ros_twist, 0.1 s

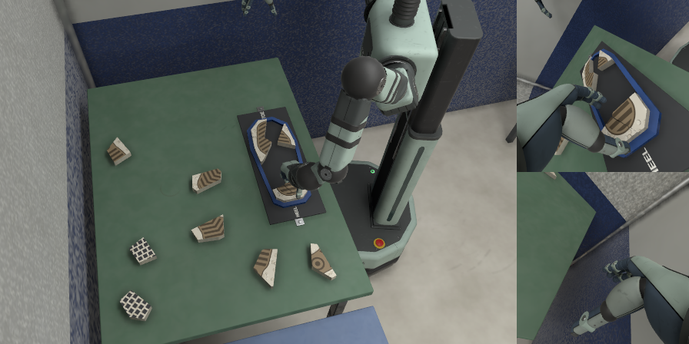R 459 -218 212, -1 0 -100, 100 0 -1, 81, tips 13 -10 103, 18 89 104, 3 90 105, -11 90 102. L 325 366 67, 4 0 -100, -39 92 -1, 67, tips 12 1 105, 20 -79 105, 6 -79 105, -8 -34 55. Base. Camera 378 1122 1178, 4 -58 -81, -100 -7 0

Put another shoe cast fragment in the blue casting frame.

right_twist: {linear: {x: 0.000, y: 0.000, z: 0.000}, angular: {x: 0.00, y: 0.00, z: 0.00}}
right_gripper: {position: 0.081}
right_thumb: {thumb_x: 0.000, thumb_y: 0.000, thumb_z: 0.000}
right_index: {index_x: 0.000, index_y: 0.000, index_z: 0.000}
right_middle: {middle_x: 0.000, middle_y: 0.000, middle_z: 0.000}
right_ring: {ring_x: 0.000, ring_y: 0.000, ring_z: 0.000}
left_twist: {linear: {x: 0.201, y: 0.125, z: 0.002}, angular: {x: 0.00, y: 0.08, z: 0.38}}
left_gripper: {position: 0.068}
left_thumb: {thumb_x: 0.000, thumb_y: 0.000, thumb_z: 0.000}
left_index: {index_x: 0.000, index_y: 0.000, index_z: 0.000}
left_middle: {middle_x: 0.000, middle_y: 0.000, middle_z: 0.000}
left_ring: {ring_x: 0.000, ring_y: 0.000, ring_z: 0.000}
cmd_vel: {linear: {x: 0.000, y: 0.000}, angular: {z: 0.00}}
